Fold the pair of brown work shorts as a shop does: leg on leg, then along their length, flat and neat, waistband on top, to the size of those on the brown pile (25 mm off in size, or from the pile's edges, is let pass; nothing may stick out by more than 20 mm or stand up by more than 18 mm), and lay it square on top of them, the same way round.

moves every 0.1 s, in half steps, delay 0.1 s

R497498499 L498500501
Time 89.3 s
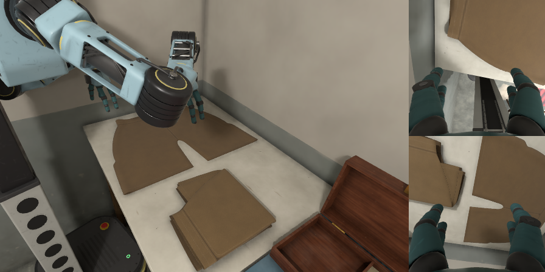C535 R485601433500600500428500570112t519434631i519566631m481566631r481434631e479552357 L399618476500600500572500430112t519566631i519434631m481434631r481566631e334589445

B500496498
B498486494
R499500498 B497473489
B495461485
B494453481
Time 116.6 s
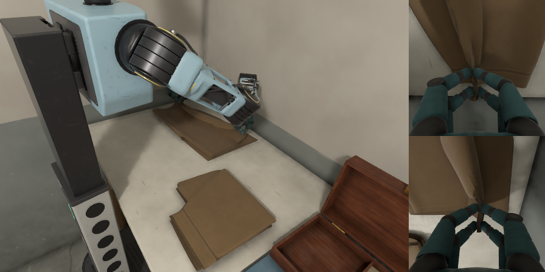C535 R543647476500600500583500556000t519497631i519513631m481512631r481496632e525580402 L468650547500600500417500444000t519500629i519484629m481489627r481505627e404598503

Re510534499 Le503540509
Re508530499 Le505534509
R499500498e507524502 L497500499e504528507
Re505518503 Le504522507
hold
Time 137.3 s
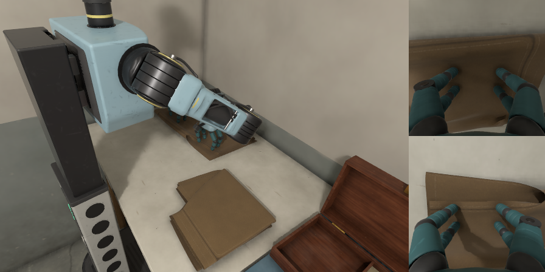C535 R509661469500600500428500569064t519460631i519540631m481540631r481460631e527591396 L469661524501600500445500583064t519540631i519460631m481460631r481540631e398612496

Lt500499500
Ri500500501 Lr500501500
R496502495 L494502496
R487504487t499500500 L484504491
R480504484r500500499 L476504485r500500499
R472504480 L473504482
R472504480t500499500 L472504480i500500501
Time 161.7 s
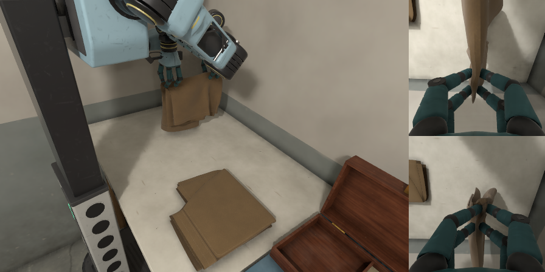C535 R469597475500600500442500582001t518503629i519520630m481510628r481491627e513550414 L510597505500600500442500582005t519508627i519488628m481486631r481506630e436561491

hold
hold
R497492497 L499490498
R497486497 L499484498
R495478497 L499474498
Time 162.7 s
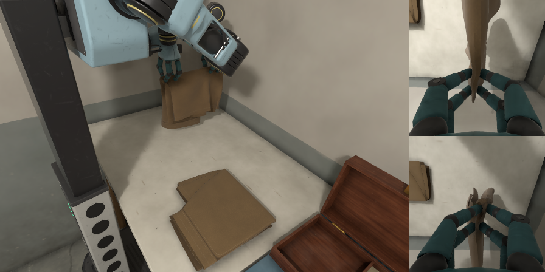C535 R468589475501600500442500582001t518503629i519520630m481510628r481492627e515547416 L510590504500600500442500582005t519508627i519488628m481486631r481506630e438559492

R499482498e511482507 L499478498
hold
hold
R497498497
hold
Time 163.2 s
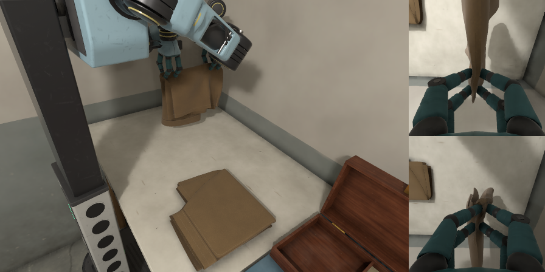C535 R468587475501600500442500582001t518503629i519520630m481510628r481492627e516545417 L510587504500600500442500582005t519508627i519488628m481486631r481506630e439558492

hold
hold
hold
hold
hold
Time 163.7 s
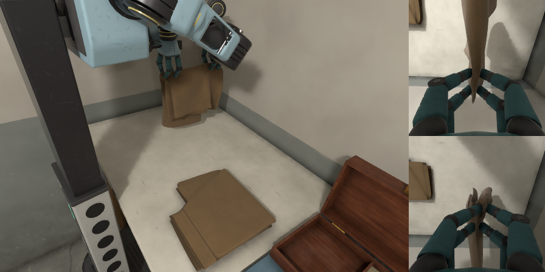C535 R468587475501600500442500582001t518503629i519520630m481510628r481492627e516545417 L510587504500600500442500582005t519508627i519488628m481486631r481506630e439558492

R497498497501500502500
hold
hold
hold
hold
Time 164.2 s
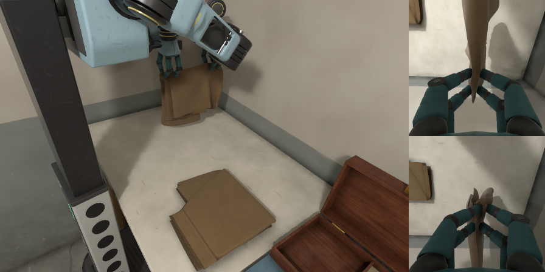C535 R468587475500600500442500582001t518503629i519520630m481510628r481492627e516545417 L510587504500600500442500582005t519508627i519488628m481486631r481506630e439558492

hold
hold
hold
hold
L499496498503500495500
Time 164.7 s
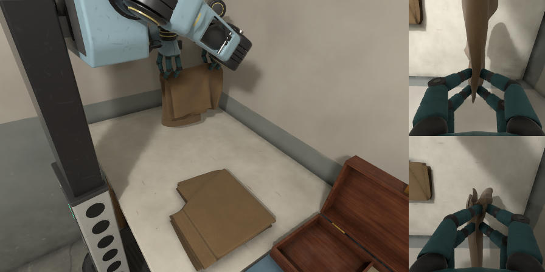C535 R468587475500600500442500582001t518503629i519520630m481510628r481492627e516545417 L510587504500600500442500582005t519508627i519488628m481486631r481506630e439558492

L499496498506500492500
L499498498509500489500
L499496498510500486500
L499496498510500486500
L499496498508500487500
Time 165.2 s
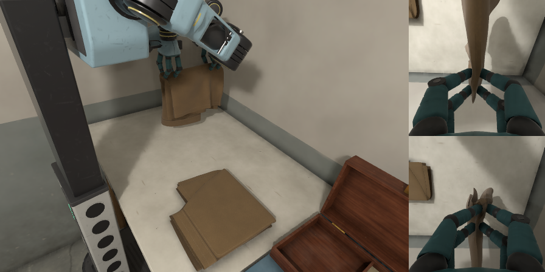C535 R468587475500600500442500582001t518503629i519520630m481510628r481492627e516545417 L510587504508600506442500582005t519508627i519488628m481486631r481506630e435561492

hold
hold
hold
hold
hold
hold
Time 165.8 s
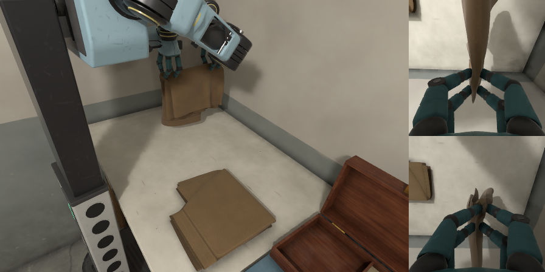C535 R468587475500600500442500582001t518503629i519520630m481510628r481492627e516545417 L510587504511599508442500582005t519508627i519488628m481486631r481506630e434562492

hold
hold
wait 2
B499499499
B494495497
B486489495
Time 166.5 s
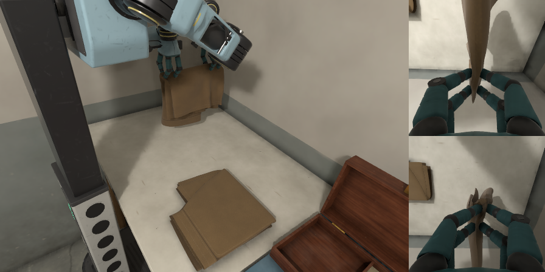C535 R468587475500600500442500582001t518503629i519520630m481510628r481492627e516545417 L510587504511599508442500582005t519508627i519488628m481486631r481506630e434562492

B477482492
B470476489
B463471486
B457467484
B452464482
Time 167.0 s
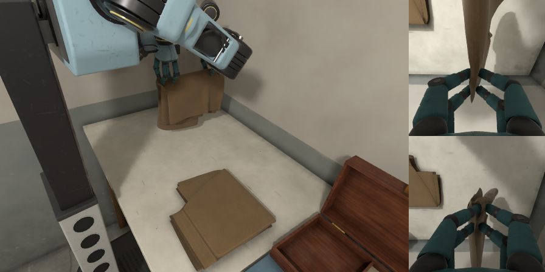C535 R467587455500600500446500584001t518503629i519520630m481510628r481492627e511545391 L509587482511599507446500584005t519508627i519488628m481486631r481506630e432562469

B448461481
B445458480
B444457479
B444457479
B445458480
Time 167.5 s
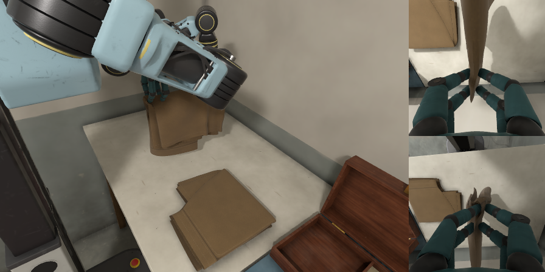C535 R461587417500600500452500588001t518503629i519520630m481510628r481492627e501545350 L506587442512599506452500588005t519508627i519488628m481486631r481506630e428562434

B447460481
B451463482
B456466483
B461470485
R499500503 B468475488
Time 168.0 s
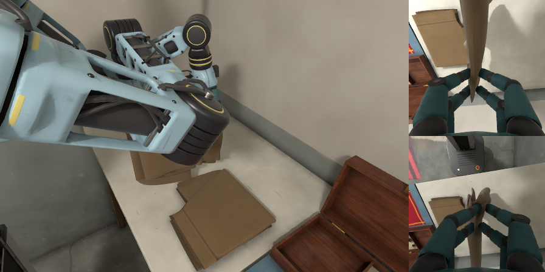C535 R454587383500600501458499591002t518503629i519521630m481510628r481491627e490545314 L500587404512599506458500591005t519508627i519488628m481486631r481506630e423562403

B475481491
B483487494
B491493497
hold
hold
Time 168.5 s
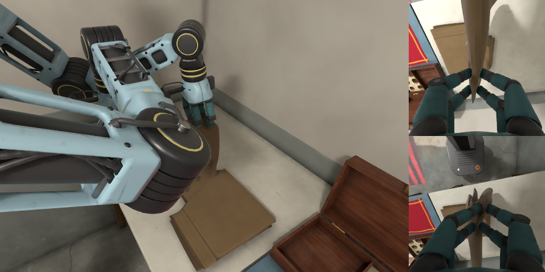C535 R451587370500600501460499592002t518503629i519520630m481510628r481491627e486545303 L498587390512599506460500592005t519508627i519488628m481486631r481506630e421562394

hold
hold
hold
hold
hold
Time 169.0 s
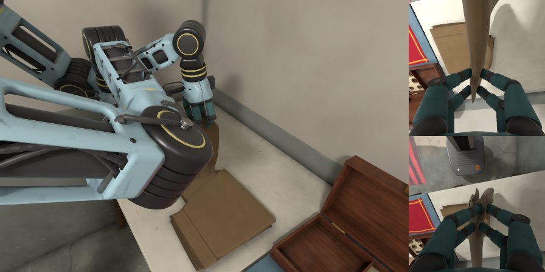C535 R451587371500600500460500592002t518503629i519520630m481510628r481491627e486545303 L498587391512599505460500592005t519508627i519488628m481486631r481506630e420562394

hold
R500500500 L500500500
hold
hold
hold
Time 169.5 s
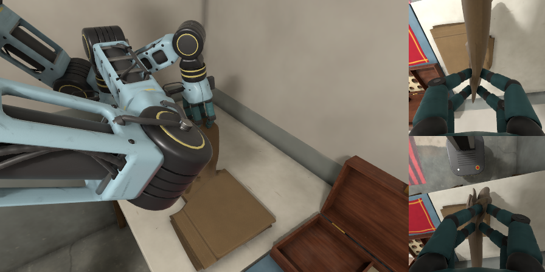C535 R451587371500600500460500592002t518503629i519520630m481510628r481491627e486545303 L498587391512599505460500592005t519508627i519488628m481486631r481506630e420562394

hold
hold
hold
hold
hold
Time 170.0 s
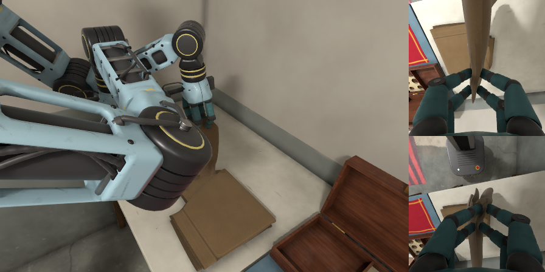C535 R451587371500600500460500592002t518503629i519520630m481510628r481491627e486545303 L498587391512599505460500592005t519508627i519488628m481486631r481506630e420562394

hold
hold
hold
hold
hold
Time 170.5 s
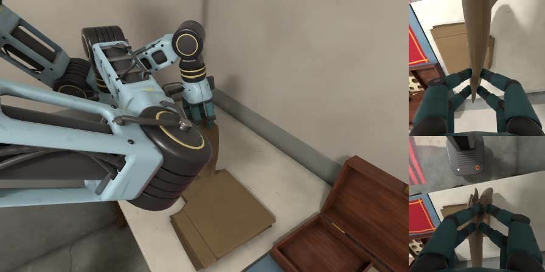C535 R451587370500600500460500592002t518503629i519520630m481510628r481491627e486545303 L498587390512599505460500592005t519508627i519488628m481486631r481506630e420562394

hold
hold
hold
hold
hold
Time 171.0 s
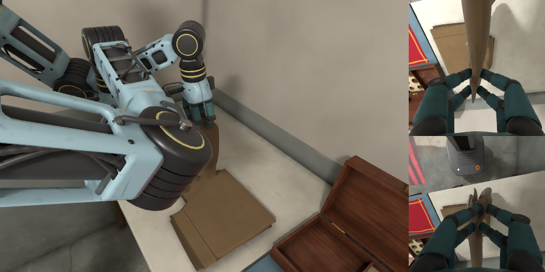C535 R451587371500600500460500592002t518503629i519520630m481510628r481491627e486545303 L498587390512599505460500592005t519508627i519488628m481486631r481506630e420562394

hold
hold
hold
hold
hold
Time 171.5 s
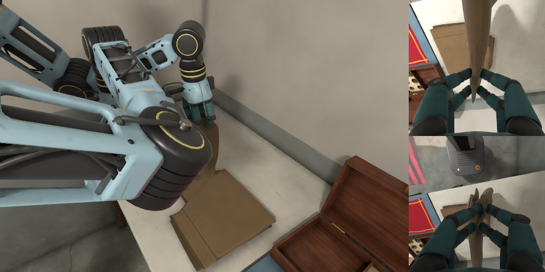C535 R451587371500600500460500592002t518503629i519520630m481510628r481491627e486545303 L498587391512599505460500592005t519508627i519488628m481486631r481506630e420562394

hold
hold
hold
hold
hold
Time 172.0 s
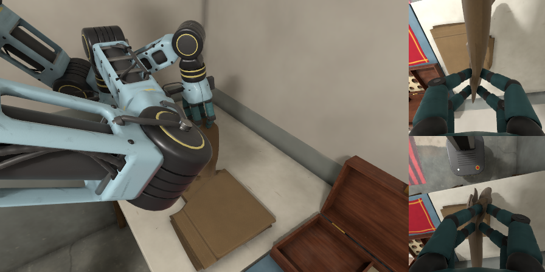C535 R451587371500600500460500592002t518503629i519520630m481510628r481491627e486545303 L498587390512599505460500592005t519508627i519488628m481486631r481506630e420562394

hold
hold
hold
hold
hold
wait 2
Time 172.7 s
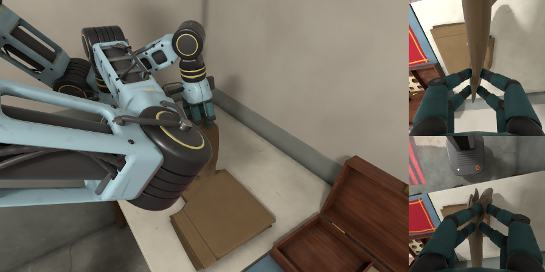C535 R451587371500600500460500592002t518503629i519520630m481510628r481491627e486545303 L498587390512599505460500592005t519508627i519488628m481486631r481506630e420562394

hold
hold
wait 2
R499498490500496500500 L496498499500496500500
R501498483500490500500 L496498501499492498500
R503498478500486500500 L494498502499486498500
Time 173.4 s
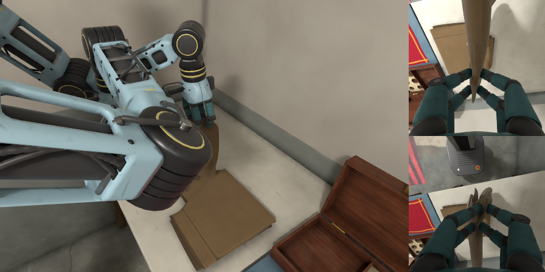C535 R451587370500600500459500591002t518503629i519520630m481510628r481491627e486545303 L498587391512599505459500591005t519508627i519488628m481486631r481506630e420562394

R504500475500484500500 L494498502501484497500
R506500473500482500500 L492498503502482499500
R508500472498480501500 L491498503502480499500
R509498470498480501500 L491496503500478500500
R511498469498478501500i500470486 L489496504499478498500
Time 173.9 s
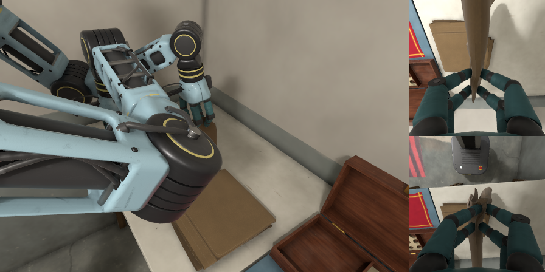C535 R453587365500600501448499586001t518503629i519520630m481510628r481491627e489544299 L496587392512599507449500586005t519508627i519488628m481486631r481506630e419563393

R513498468500476500500 L489496504502476499500
R513498468500474500500 L487498504502474499500
R514500466500474500500 L486498503502474499500
R514498466500474500500 L484498501501474497500
R516500465500472500500 L484498501502472499500
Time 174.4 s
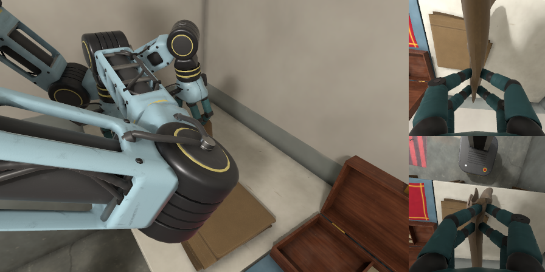C535 R456587359500600500434499575001t519503629i519520630m481510628r481492627e493543293 L494587393511599510434500575005t519508627i519488628m481486631r481506630e418564391

R518498466497472499500 L482498502502470499500e495500510
R520500466497472499500 L481498500500470500500e493492536
R521498468498470501500 L479498501500470500500e490486552
R521498468500470500500 L477498501500468500500e491484556
R521498470500470500500 L477498501502468499500e492482551
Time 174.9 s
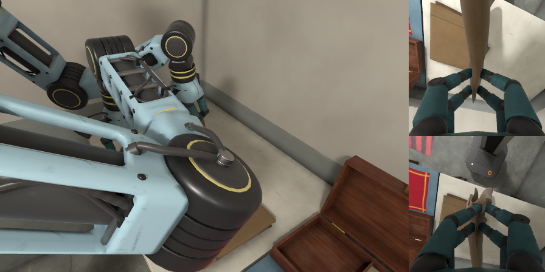C535 R461587351500600500418500557001t519503629i519520630m481510628r481492627e497541283 L490587393509599513418500557004t519508627i519488628m481486631r481506630e415564397

R523500469500470500500 L476498497500468500500e493482549
R523498469500468500500 L475498496500468500500e494480544
R526498470500468500500 L473498494500468500500e493480542
R526498470499468498500 L473498494500466500500e494480538
R527500472497468499500 L473498494500466500500e495478535
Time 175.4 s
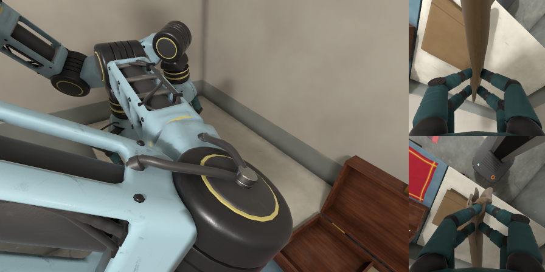C535 R467587345500600501407499536001t519503629i519520630m481510627r481492627e500538275 L485587392507598516407500536004t519508627i519488628m481487631r481506630e413560407

R525498475497468499500 L472498492500466500500e496478533
R526498477498468501500 L472498491500468500500e498478532
R526498477500468500500 L473498488502468499500e501478529
R527500478500468500500 L473498488502468499500e503478527
R527498480500470500500 L473498488501468502500e501478523
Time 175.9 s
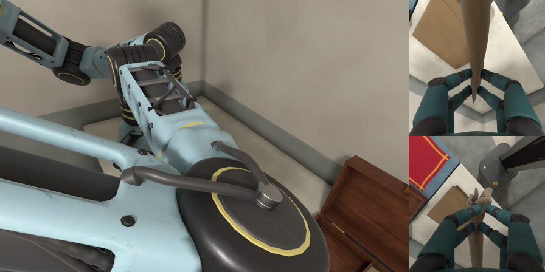C535 R473587340500600500401500514001t519503629i519520630m481510627r481492627e501535269 L480587390503598518401501515004t519508627i519488628m481487631r481506630e413557412

R528498482500470500500 L472498486501468502500e503480520
R528498482499470498500 L472498484501468502500e504480518
R527500485499470498500 L473498484500468500500e504482518
R525500485500472500500 L473498484500470500500e505482515
R523498488500472500500 L473498484500470500500e504484513
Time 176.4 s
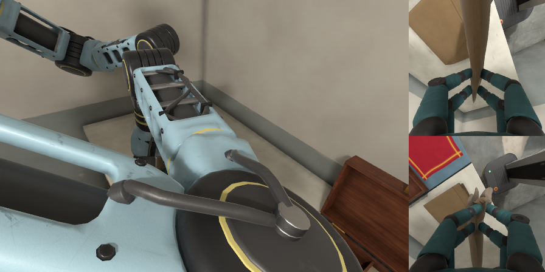C535 R479587337500600500400500491001t519503629i519520630m481510627r481492627e502532264 L474587387499598519400501491004t519508627i519488628m481487631r481506630e413552417

R523498488500472500500 L475498481501472502500e507484508
R522498490499474498500 L475498481501472502500e507486508
R522498490499474498500 L477498482501472502500e508486506
R521498493499476498500 L477500482502474499500e508488506
R519498494500476500500 L479498482502476499500e508490504
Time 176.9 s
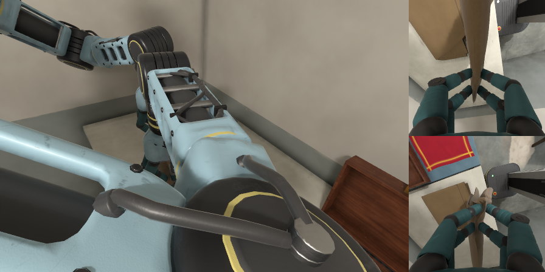C535 R485587334500600500405500470001t519503629i519520630m481510627r481492627e502530260 L470587383495598519404500471004t519508627i519488628m481487631r481506630e414549419

R518498496500478500500 L479498482501476502500e507492502
R518498496500480500500 L480498484501478502500e507492502
R516498497499482498500 L482498485501478502500e507492502
R513498496499482498500 L484498484500480500500e506494500
R512498498499482498500 L484498484500482500500e506494500
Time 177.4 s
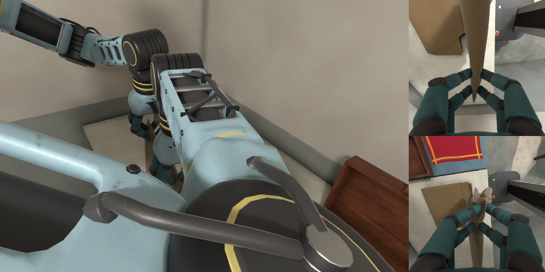C535 R489587334500600500412500453001t519503629i519519630m481510627r481492627e503528258 L466587378491598519411501454004t519508627i519488628m481487631r481506630e416547419

R510498499500486500500 L485498486500484500500e506496498
R506498498500490500500 Le504496499
hold
R499498498 L496500499
hold
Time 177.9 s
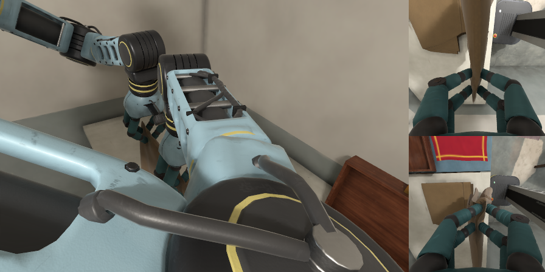C535 R491587333500600500416500446001t519503629i519519630m481510627r481492627e503527258 L464587376490598518416501446004t519508627i519488628m481487631r481506630e416547419

hold
hold
hold
hold
hold
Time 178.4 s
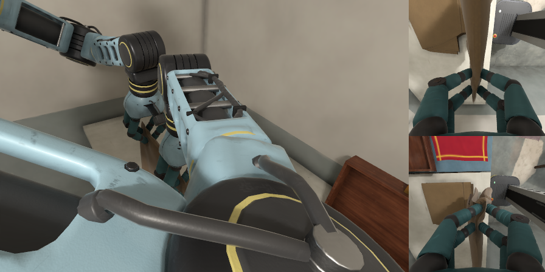C535 R491587333500600500416500445001t519503629i519519630m481510627r481492627e503527258 L464587376490598517416501446004t519508627i519488628m481487631r481506630e416547419

hold
hold
hold
hold
hold
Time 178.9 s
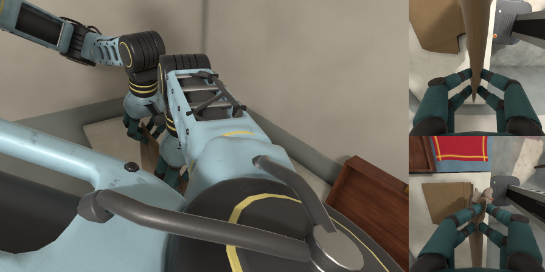C535 R491587333500600500416500445001t519503629i519519630m481510627r481492627e503527258 L464587376490598517416501446004t519508627i519488628m481487631r481506630e416547419

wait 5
R501508502 L499508503
R506518504 L502516506e504490505
R508526506 L507526508e508482510
R511530507 L509530509e511476513
R511532509 L510534511e510476511
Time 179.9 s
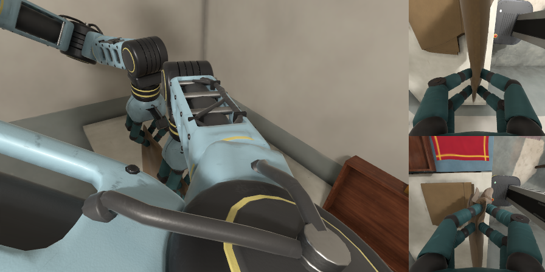C535 R493591334500600500416500445001t519503629i519519630m481510627r481492627e502529259 L466591377489598518415500447004t519508627i519488628m481487631r481506630e417545421

R514534510 L511534513e509476509
R514536510 L513536513e511478507
R516538511 L515538514e509486501
R516542511 L516540516
R519542513 L518540515
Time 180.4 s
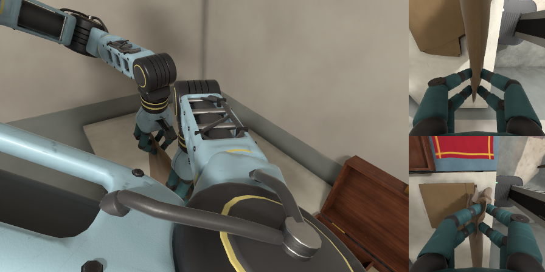C535 R497600337499600500416499445001t519503629i519519630m481510627r481492627e502532262 L469600379489598518416500446004t519508627i519488628m481487631r481506630e419541422

R520542515 L518542517
R522540516 L520540516
R522538516 L521538518
R524536515 L521536518
R525532517 L523534520
